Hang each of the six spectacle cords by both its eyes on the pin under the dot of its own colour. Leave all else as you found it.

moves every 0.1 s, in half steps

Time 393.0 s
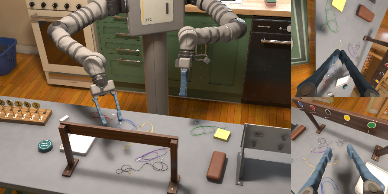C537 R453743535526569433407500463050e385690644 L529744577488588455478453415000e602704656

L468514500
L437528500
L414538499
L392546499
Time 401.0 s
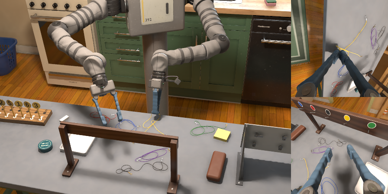C537 R453743535526570433407500463050e385690644 L497777586486586452476450417000e582723654

L470436379488510504500
L470436379487510505500
L471426386485510505500
L475416399482512506500
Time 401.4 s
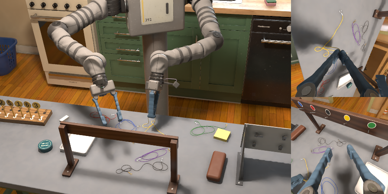C537 R453743535526570433407500463050e385690644 L492766567481583447473444422000e573716650

L479396420480512507500
L484382439480514507500
L487370453479516509500
L488362461479516509500
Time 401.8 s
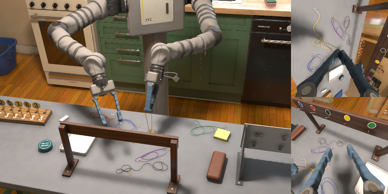C537 R453743535526569433407500463050e385690644 L489747557473576441469435431000e571709648

L492362462478518511500
L495362459478520512500
L505366452472522515500
L516370446468526519500
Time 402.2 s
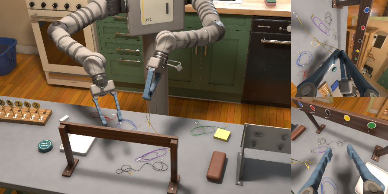C537 R453743535526569433407500463050e385690644 L489725550462566435466425443000e574701647

L522372440467530523500
L528376438466532525500
L527388444469528524500
L523404453474522522500
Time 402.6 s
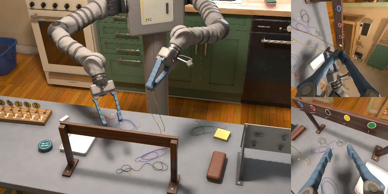C537 R453743535526569433407500463050e385690644 L492705541443548433469412463000e578699647

L517426470481516514500
L509444482
L503456493494504504500
L499462497
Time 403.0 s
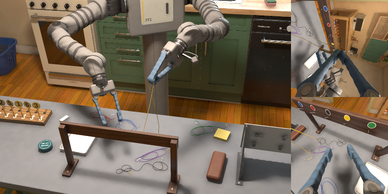C537 R453743535526569433407500463050e385690644 L494697538437541434471409470000e578697647

L500468500
L499468502
L500468500
L500468500
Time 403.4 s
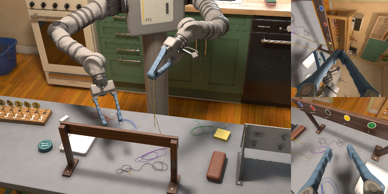C537 R453743535526569433407500463050e385690644 L494691538437541434472409471000e578695647

L498468499
L500468500
L500466500
L500466500
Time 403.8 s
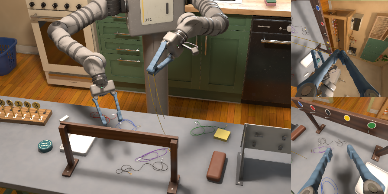C537 R453743535526569433407500463050e385690644 L494685538437541434472409471000e577691646

L500464500e496470498
L500462500
L500450500
L500440500
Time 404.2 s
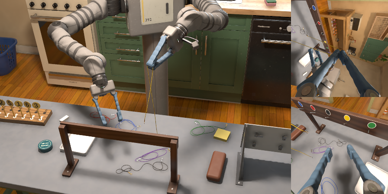C537 R453743535526569433407500463050e385690644 L494679538437541434472409471000e576686646

L500426500
L500420500
L500416500
L500420500
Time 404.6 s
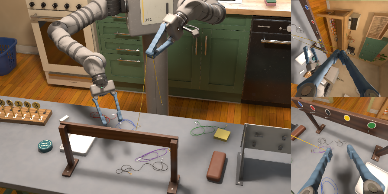C537 R453743535526569433407500463050e385690644 L494666538437541434472409470000e572678646

L500434500
R502500501 L499452502
R513502505 L500472500
R528504511
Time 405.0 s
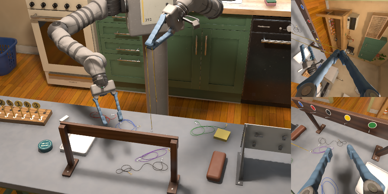C537 R454743535526569433407500463050e385690644 L494658538437541434472409470000e569671647

R553506519
R575510529
R593512536
R603514540
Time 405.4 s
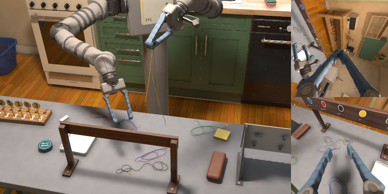C537 R466744540526569433407500463050e388691642 L494658538437541434472409471000e568671647

R608514542e544504471 L500500500
R609512540e550502469
R607512540e552502467
R599510538
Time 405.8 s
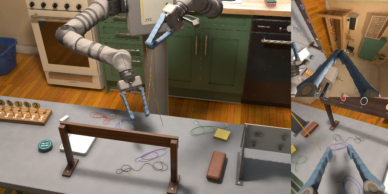C537 R481746545526569433407500463050e396692637 L494658538437541434472409471000e569671647

R582510532
R559508524
R535504514
hold
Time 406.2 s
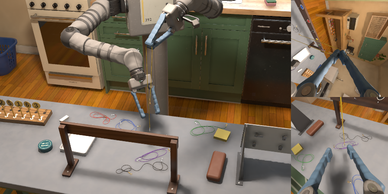C537 R492748550526569433407499463050e402693633 L494658538437541434472409471000e569671647

hold
hold
hold
hold
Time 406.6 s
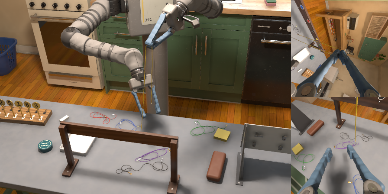C537 R493748550526569433407500463050e403693633 L494658538437541434472409471000e569671647

hold
hold
hold
hold
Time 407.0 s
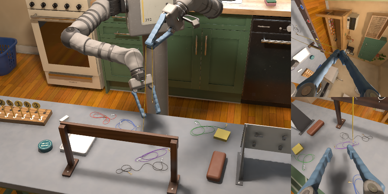C537 R493748550526569433407500463050e403693633 L494658538437541434472409471000e569671647

hold
hold
hold
hold
